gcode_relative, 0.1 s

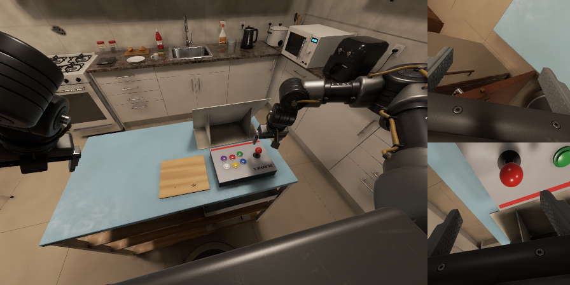R 520 -361 166, 25 -10 -96, 18 98 -5, 100. L 382 354 382, 5 62 -78, 41 -73 -55, 110. Base. Camera 127 -17 678, 64 -14 -75, -22 -98 0

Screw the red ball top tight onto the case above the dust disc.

T1 G91 G1 X-0.7 Y-6.8 Z7.4 A-1.3 B-2.2 C3.0 S100.0
